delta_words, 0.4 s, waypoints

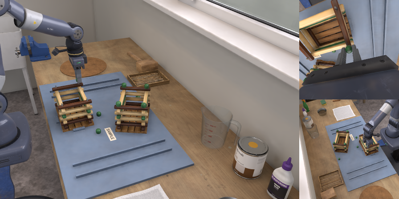R -314 633 1185, 0 100 1, -41 -1 91, 21. Base. Camera 794, 1 53 85, 100 -2 0

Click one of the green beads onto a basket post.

R down 17 close 21 B500500500
